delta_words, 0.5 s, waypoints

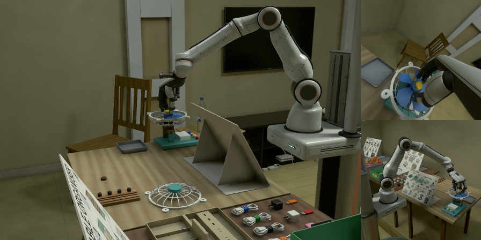R -69 440 1854, -2 100 5, -47 -5 88, 48, tips 21 32 177, 34 101 178, 9 101 178, -14 57 93, -31 56 84. Base. Camera 631, 0 26 97, 100 1 0

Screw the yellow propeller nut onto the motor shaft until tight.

R right 2 up 1 near 1 ccw 34 close 1t500501500r500500500l500500499 B500500500
